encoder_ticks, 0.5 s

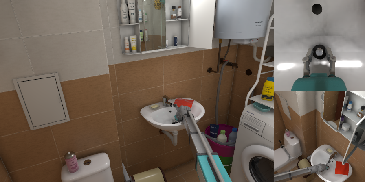R joints 69 145 186 17 -55 151, 431 -843 747, 43 -45 -78, -71 -70 1, 34. Torso joints 400. Camera 172 364 1531, 40 -83 -38, -91 -40 -8
2829,145,186,2244,1423,3766,34,400

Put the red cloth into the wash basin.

2828,145,186,2244,1423,3766,40,410
